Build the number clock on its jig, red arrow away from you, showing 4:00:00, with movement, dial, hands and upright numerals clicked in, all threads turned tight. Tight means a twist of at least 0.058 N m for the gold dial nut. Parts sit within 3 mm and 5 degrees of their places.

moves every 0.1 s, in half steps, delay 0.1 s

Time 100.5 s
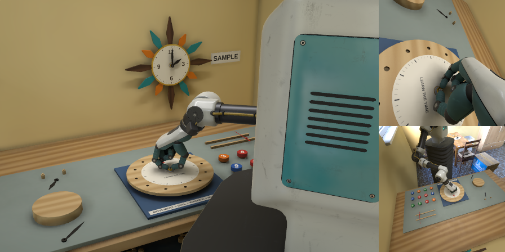C522 R485636507501600500404501528002t518534606i520556608m507545563r490543556l478542551e575578458

R503500497500594500500
R503500497500604500500
R503500497502614501500
R503500497502620499500
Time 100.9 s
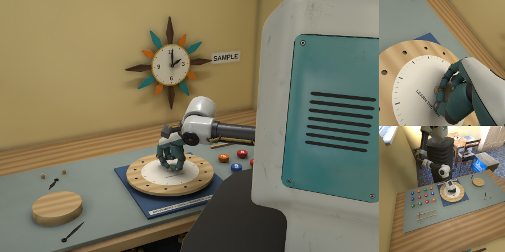C522 R486636507500600500438500578002t518534606i520556608m507545563r490543556l478542551e572588447

R502500494501620498500
R502500494501620498500
R502500494501620498500
R500500494501620498500
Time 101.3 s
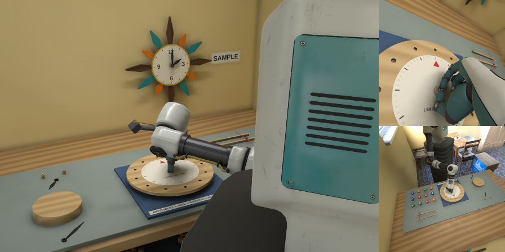C522 R487636506500600500513500599002t518534606i520556608m507545563r490543556l478542551e550598436

R500500494501620498500
R500500494502618499500
R497500495502620499500
R497498495500612500500
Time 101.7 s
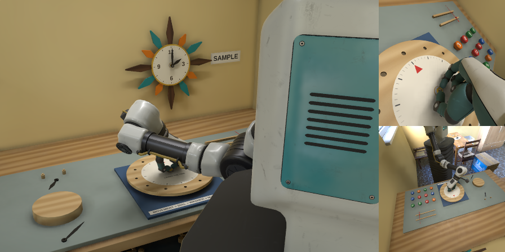C522 R487636505500600500580500560002t518534606i520556608m507545563r490543556l478542551e527593437

R497498497500596500500
R499498498500568500500
R499498498500536500500i501491495
hold
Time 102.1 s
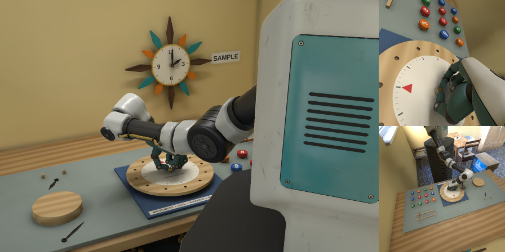C522 R486636505500600501600500500002t517534606i520556609m507545563r490543556l478542551e513580443

hold
R501498498500490500500t501506497i501493496
R500498500500474500500t500503499i500497499
R500500500500440500500t500499500i500501500
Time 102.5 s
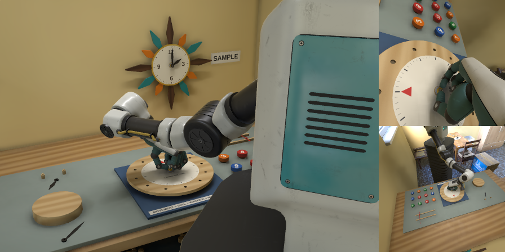C522 R486636504500600500600500496002t518534606i520556609m507545563r490543556l478542551e512579444

R502500501500408500500t500497500i500503500
R502500499500388500500t500495500i500504500
R502498501500384500500
R502496501500384500500t500499500
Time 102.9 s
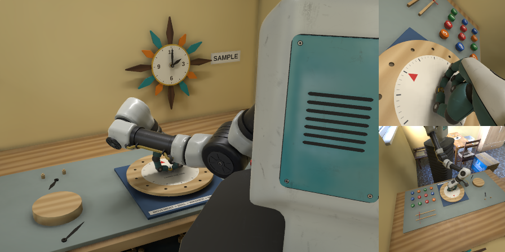C522 R486637505500600500588500548006t517532606i520559609m507545563r490543556l478542551e523591438

R504494501500384500500t500502500i499503500m500499502r500499502l500499501
R502496501500382500500t500502500i499502499m500498506r500498504l501498503
R501496502500382500500m500498507r501497505l501498506
R498498501500384500500i499500499m500499507r500499506l500499504
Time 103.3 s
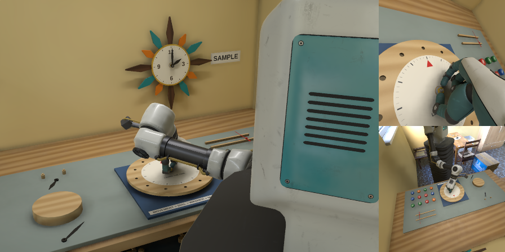C522 R486637506501600500527500596007t517531606i519562609m507544565r490542558l478541552e545598435

R498496499500384500500m500500506
R496496499498384501500r500501503l500500502
R496496499498386501500r500500502
R496496501498394501500r500500502
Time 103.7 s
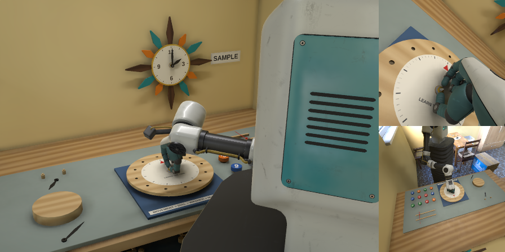C522 R486637506501600501450500587006t517532606i518562608m507543573r490541563l478540557e568592444

R496496499498406501500l500500501
R498496499498416501500r500500501l500500501
R498498499498420501500
R498498501498422499500
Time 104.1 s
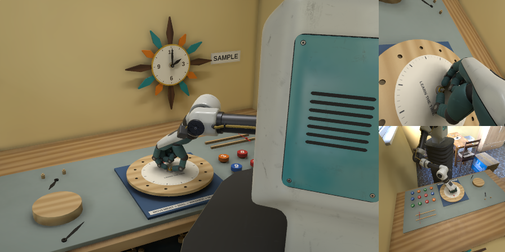C522 R486637506501600501407501537006t517532606i518562608m507543573r490541565l478540558e576579456

R496496499498420499500m499500501
R497494497498418499500l501499501
R497494497499416502500
R497496497499408502500
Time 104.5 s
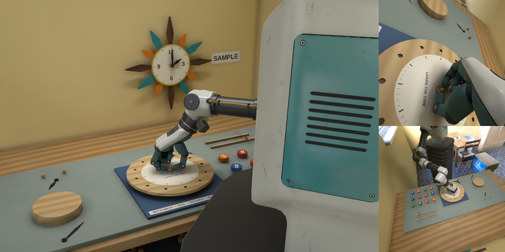C522 R485637506501600501401501484006t517532606i518562608m506543574r490541565l478540559e569575462

R497496495500402500500
R498496493498400499500
R498496493499412498500
R498496493499434498500
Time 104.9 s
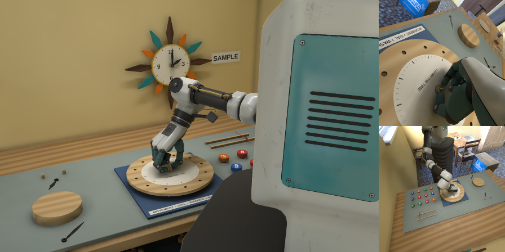C522 R485637506500600501430500428006t517532606i518562608m506543574r490541566l479539560e547576463

R502494494501466498500
hold
hold
hold
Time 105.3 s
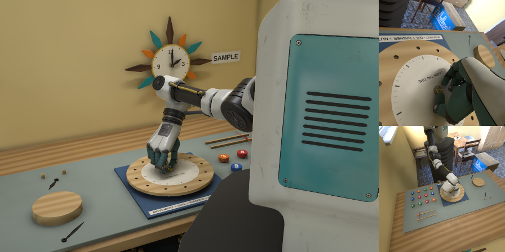C522 R484637505500600500454500411006t517532606i518562608m506543574r490541566l479539560e533572463

hold
hold
R500496494
hold
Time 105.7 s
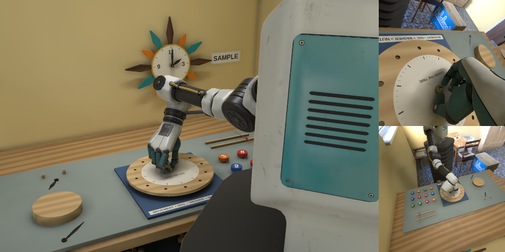C522 R485637506500600500454500411006t517532606i518562608m506543574r490541566l479539560e533572463

hold
hold
Rt500505500i500495500
hold
hold
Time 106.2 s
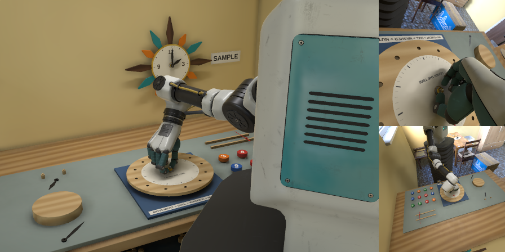C522 R484637505500600500454500411005t517532606i518562608m506543574r490541566l479539560e533572463

Rt500498500i500495500
Ri500495500
Rt500499499i500499499
Rt501504498i501498498m500501499l500500499
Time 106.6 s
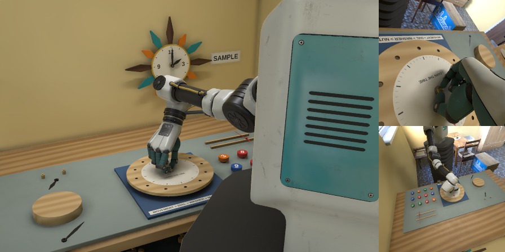C522 R484637505500600500454500411002t517533607i518556608m506543574r490541566l479539560e533572463

Rt501505498m500500497r500500498l500501498
R501496496500506500500i501497499r500500497
R501496496500522500500m500500497l501500497
R502498499502546501500i500496498m500500497r500500497l500500498
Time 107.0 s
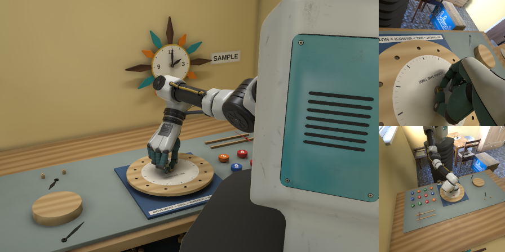C522 R484637505501600500453500412001t518534606i519557608m506543572r490541564l479540558e534573463

R504498499502576501500
R504498499502598501500t500504498m500500498r500501498l500501499
R504498499500600500500i501495497m500501498r500501498l500501498
R502498499499596502500
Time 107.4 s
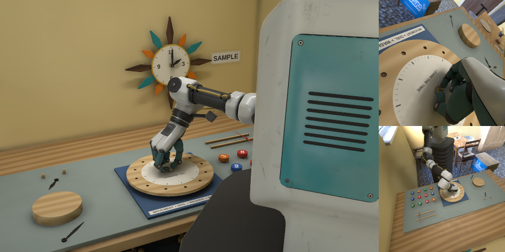C522 R485637506501600501419502441001t518534606i518557608m506543569r490541561l478540556e553576463

R503498497501590502500t501505498i502493497m500501498r500501498l500501498
R503498497502584501500
R503498497502580501500t500507497i501492496m500500497r500501498l500501498
R501498496501580502500t501507497i501491495r500501498
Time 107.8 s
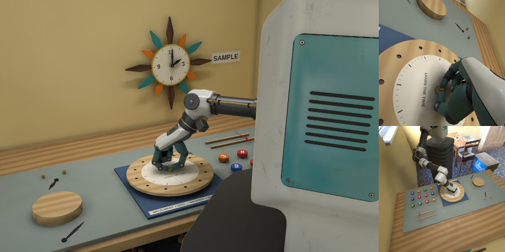C522 R485636506501600500400501498001t517534606i520557608m506545567r490542559l478541554e572575461

R502498494501580502500t501508496i501490494m500500497r500501498
R501498496502582501500l501500499
R502500494502592501500
R504498495502604501500
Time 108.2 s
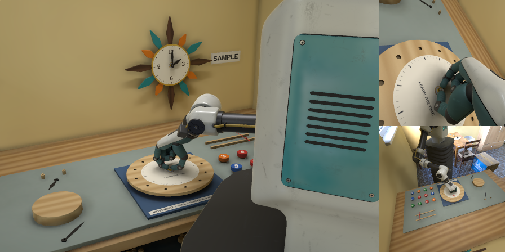C522 R486636506500600500413500550001t517534606i519557608m506545563r490543557l478542552e576581454

R504498495502612501500
R502498494501616498500
R502498494501618498500
R502498494502616499500
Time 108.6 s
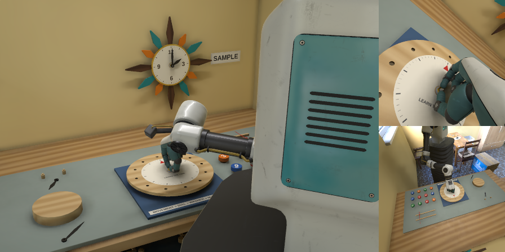C522 R486636506500600500468500595001t517535606i519557608m506545563r490543557l479542551e564594441

R500498492502616499500
R500498492501618498500
R498498493501616498500
R498498493501616498500
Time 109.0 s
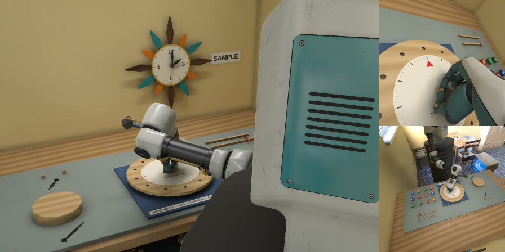C522 R487636505499600500544500590001t517534606i519557608m506545563r490543557l479542551e540597434

R498498493501616498500
R496498493500614500500
R496496493500600500500
R497496495500582500500
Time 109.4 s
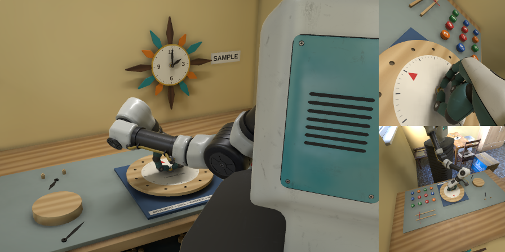C522 R486637505500600501595500533001t517534606i519557608m506545563r490543557l479542551e520588439

R497496495499550498500
hold
R499496496500504500500
hold
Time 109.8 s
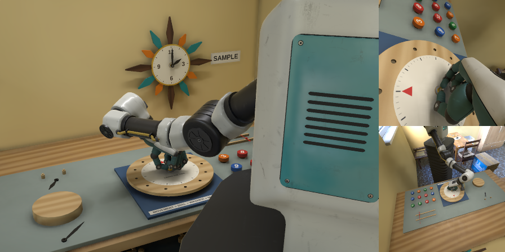C522 R486637505501600500600499494001t517534606i519557608m506545563r490543557l479542551e511578444

hold
hold
R499496496500490500500t500504498i501494497r500500499
R499498496500474500500t500501500i500499500r500500499
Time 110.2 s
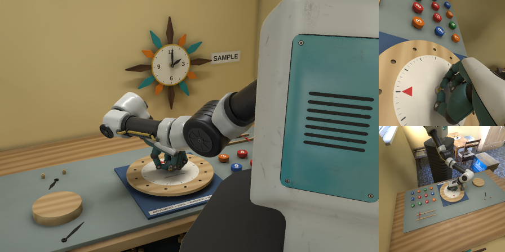C522 R486637505500600500600500494001t517534606i519557608m506545563r490543557l479542551e511579444

R501498498500440500500t500498500i500502500r500500501
R502498499500408500500t500496500i500504500r500500501
R502498499500390500500
R504496499500384500500t500499500
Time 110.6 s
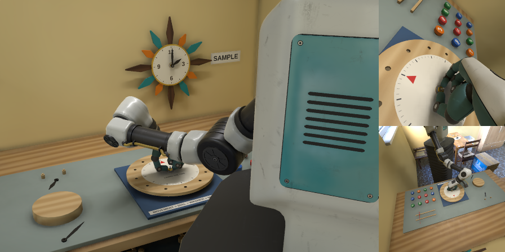C522 R486637505500600500592500538005t517532606i518560608m506545563r490543557l479542551e518587440

R504496501500384500500
R503496503500384500500
R499498502500386500500i500502499m500499505r500498503l500499501
R499496502500384500500m500500506r500499504l500498505
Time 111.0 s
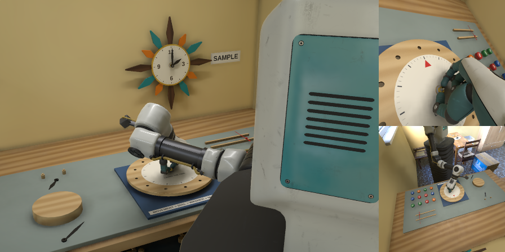C522 R486637505500600500538500593006t518532606i518561608m506545563r490543557l479542551e539597434

R500496500500386500500i499501500m500500507r499500504l500499504
R500496500500386500500m500500506r499500504l500499503
R498498499500386500500m500499505l500500502
R496498501498386501500m500500502r500500502
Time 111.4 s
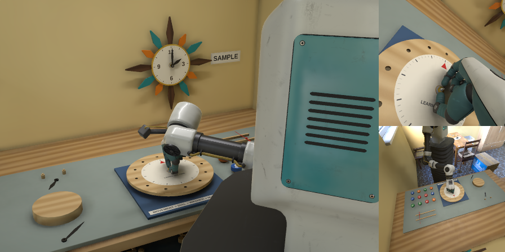C522 R486637506501600501462500592006t518532606i518563608m506544571r490542562l478540556e562595440

R496496501498394501500m500500502r500500502l500500502
R496496501498404501500
R496496499498414501500l500500502
R498498499498418499500r500499501l501500501
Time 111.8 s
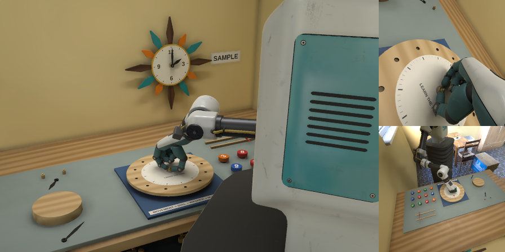C522 R486637506501600501411500545006t518532606i518563608m506543574r490542565l478540558e575583453

R498496499498420499500l501500501
R498496499498420499500r500499501
R498494499498418501500l500499501
R496496499498414501500
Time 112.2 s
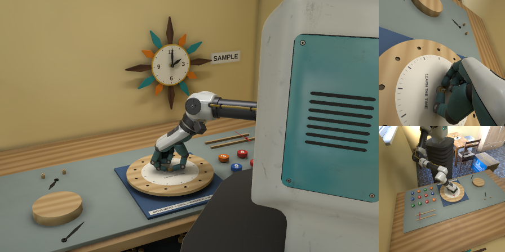C522 R485637506501600501400501493006t518532606i518563608m506543574r490541566l479540559e572576461

R497496497500408500500
R495496495500402500500
R498494493500404500500
R498496493498416499500
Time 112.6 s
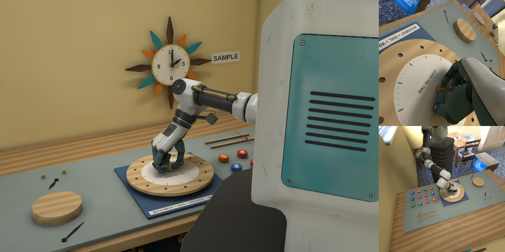C522 R485637506500600501424500435006t518532606i518563608m506543574r490540566l478539560e554576463

R500496494499442498500
R502496494501472498500
hold
hold
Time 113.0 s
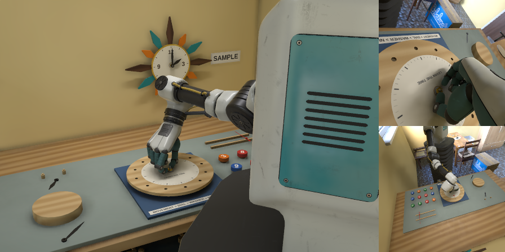C522 R484637505500600500450500413006t517532606i518563608m506543574r490540566l478539560e536573463

Rt500500501
hold
Rt500501500i500498499
Rt500505500i501494500
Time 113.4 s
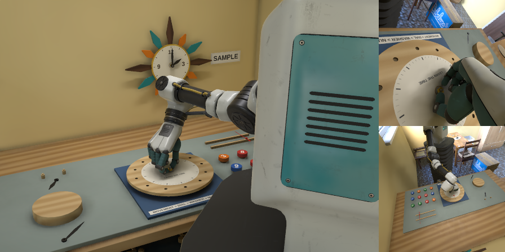C522 R484637505500600501450501414006t518532607i518563608m506543574r490540566l478539560e536573463

hold
Rt500499500i501495500
Ri500494500
Rt500499499i500499499
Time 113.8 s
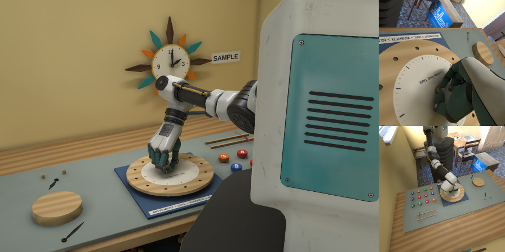C522 R485637506500600501450501414002t517533607i519557608m506543574r490540566l478539560e536573463

Rt500504498i500497498m500500499r500500499l501501499
R502496499500510500500m500500497r500500497l501501498
R502496499500524500500t501505498i501497498l501500497
R502498499500552500500i501496498m500500497r500500497l500500497
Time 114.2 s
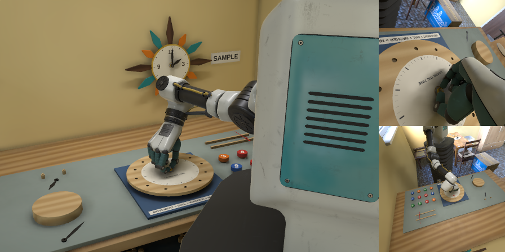C522 R484637505500600500446501416001t517534606i519556608m506543572r490540564l479540558e537574463

R504498501502582501500t501504498m500500497r500500497
R504498499502598501500t500505498i500495498m500500497l500501498
R505498497502598501500i501494497m500500497r500501498l501501498
R505498497499592502500t500506497i501493496m500500497r500501498l501501498
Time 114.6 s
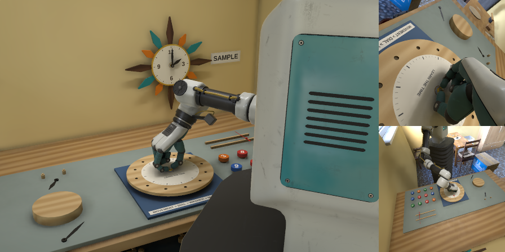C522 R485637506501600501411501455001t517534606i518557608m506543569r490540561l478540555e556576463

R503498497499588502500
R503500497500582500500t502507496i502492495m500501498r500501498l500500498
R503498497502580501500
R501498496502580501500t502508496i502491495m500501498r500501498l500500498
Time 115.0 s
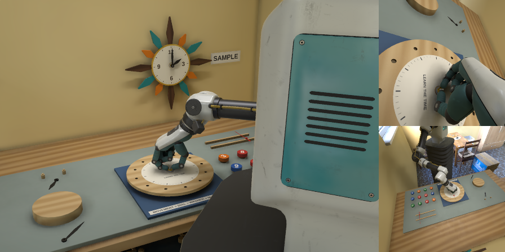C522 R485637506501600500401501511001t517534606i519557608m506544566r490541559l479541553e573576460

R502498494502582501500
R502498494502586501500m500500498r500501498l500501499
R502498494502600501500
R502498494502610501500
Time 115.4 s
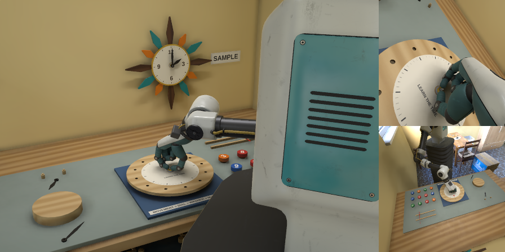C522 R486637506500600500422500563001t517535606i519557608m506545564r490542557l478541552e575583453

R502498494502614499500
R502498494502614499500
R500498494502614499500
R500498494501614498500
